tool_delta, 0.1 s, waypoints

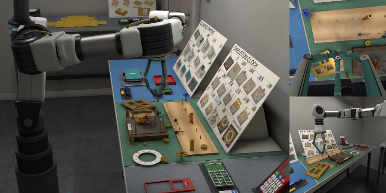R 51 592 1459, 1 100 0, -46 0 -89, 7, tips 0 -10 199, 9 5 200, -9 5 200. Camera 683, 0 38 92, 100 1 0

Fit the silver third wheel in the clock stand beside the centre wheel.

R520603460498499507493t500505498i493496497m508496497
